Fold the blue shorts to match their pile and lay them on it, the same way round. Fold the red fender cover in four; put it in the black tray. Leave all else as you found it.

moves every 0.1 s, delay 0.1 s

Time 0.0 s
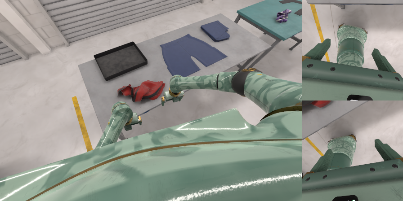C562 R532683342500600500596500528110e581584312 L467671295500600499595501530110e444613228 E483563

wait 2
B501498500
B501495500
B501492501
R501500500 B502490501
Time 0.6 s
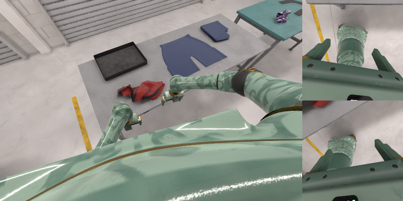C562 R533682342500600500596500528110e581584311 L467671296500600499595500530110e444613228 E483563

B503488501
B503485501
B504483502
B504481502
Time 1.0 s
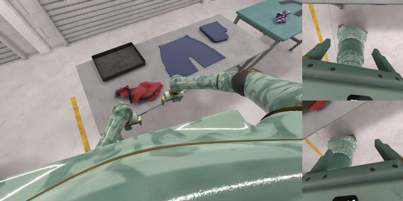C562 R533682342500600500596500528110e580584311 L467671296500600499595500530110e444613227 E483563

B505479502
B505476502
B506474502
B506472503
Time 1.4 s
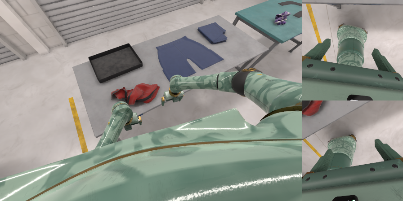C562 R532682342500600500596500528110e580584311 L467671296500600499595500530110e443613227 E483563

B506469503
B507467503
B508466503
B508464503
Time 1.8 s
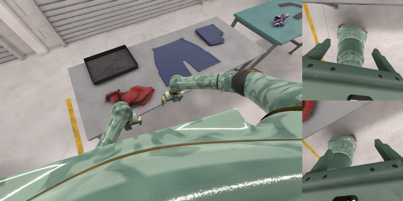C562 R532682342500600500596500528110e579584311 L467671296500600499595501530110e442613227 E483563

B508462504
B509460504
B509458504
B509456504
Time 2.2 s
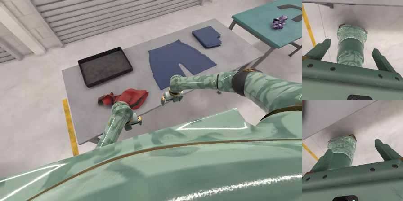C562 R532682342500600500596500528110e579584310 L467671296500600499595501530110e442613227 E483563

B510454504
B510453504
B510452504
B511450505
